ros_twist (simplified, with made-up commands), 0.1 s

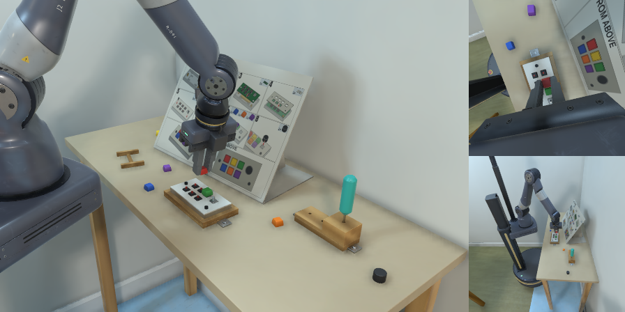R 327 -234 883, 11 25 -96, 90 -44 0, 18. Camera -389 -670 1308, 81 40 -43, 45 -89 1

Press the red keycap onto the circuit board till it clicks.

twist: {linear: {x: 0.002, y: 0.045, z: -0.070}, angular: {x: 0.00, y: 0.00, z: 0.00}}
gripper: {position: 0.009}
